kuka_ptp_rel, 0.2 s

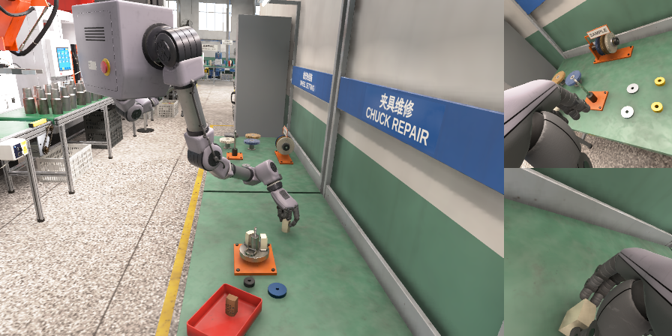R joints 12 -2 55 -42 -70 103, 448 -359 47, 0 0 -100, 5 -100 0, 33, tips 15 23 124, 23 71 125, 5 71 125, -11 40 66, -27 38 59. L joints 26 26 93 25 -81 1, 592 425 351, 0 0 -100, -100 0 0, 96, tips 15 12 123, 26 -105 124, 5 -106 125, -16 -106 122, -40 -102 103. Torso joints 686. Base. Camera -538 -997 685, 72 61 -34, 66 -75 4

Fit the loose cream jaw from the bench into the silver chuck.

R: PTP_REL {A1 0.20, A2 0.08, A3 -0.50, A4 0.00, A5 0.26, A6 0.19}
R: GRIP(26.3)
R: SET_thumb({thumb_x 0.0, thumb_y -2.3, thumb_z 0.0})
R: SET_index({index_x 0.6, index_y 3.1, index_z 0.1})
R: SET_middle({middle_x 0.0, middle_y 3.1, middle_z 0.1})
